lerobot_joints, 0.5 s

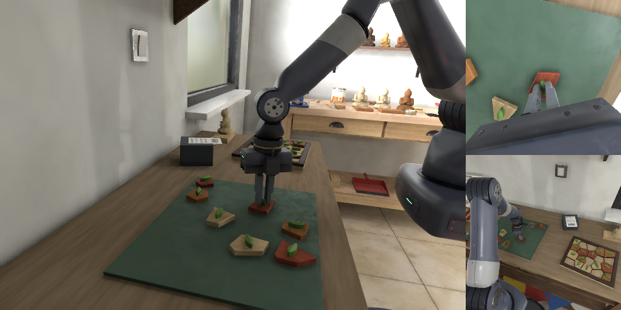R joints -19 51 86 0 44 80, 507 152 36, 0 0 -100, -88 -48 0, 12. Torso joints 535. Base. Camera 424 788 344, 24 -92 -30, -96 -26 5
{"j1.pos": -18.5, "j2.pos": 50.5, "j3.pos": 86.0, "j4.pos": 0.5, "j5.pos": 43.6, "j6.pos": 79.6, "grip.pos": 11, "t1.pos": 534.9, "forward.pos": 0.0, "left.pos": 0.0, "turn_left.pos": 0.0}

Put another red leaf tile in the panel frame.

{"j1.pos": -11.7, "j2.pos": 41.7, "j3.pos": 90.3, "j4.pos": 0.4, "j5.pos": 48.0, "j6.pos": 72.2, "grip.pos": 0, "t1.pos": 534.8, "forward.pos": 0.0, "left.pos": 0.0, "turn_left.pos": 0.0}
